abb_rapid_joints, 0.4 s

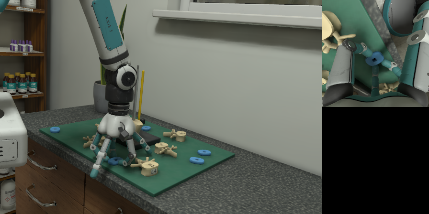R joints -7 19 136 0 25 -106, 418 49 14, 0 0 -100, -39 92 0, 32, tips 0 -25 133, 112 -36 130, 14 19 134, -14 20 133, -113 -36 129. Torso joints 728. Base. Camera 87 -687 391, 52 82 -24, 85 -51 10
MoveAbsJ [-7.5,19.1,135.8,0.4,24.8,-105.6], vmax, fine, tool0;
g_MoveTo 32.3;
Set_thumb [0.0,-24.5,133.2];
Set_index [111.9,-36.1,130.2];
Set_middle [14.0,18.7,133.8];
Set_ring [-14.4,19.8,133.4];
Set_little [-112.7,-36.3,129.0];
Set_torso [727.6];
Set_base [0.0,0.0,0.0];

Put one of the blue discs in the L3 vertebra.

g_MoveTo 16.7;
Set_thumb [0.0,-22.0,130.4];
Set_index [105.9,-34.5,135.1];
Set_middle [11.8,15.5,130.2];
Set_ring [-12.3,16.6,130.7];
Set_little [-106.6,-34.3,134.2];
Set_base [-0.1,-0.1,0.0];
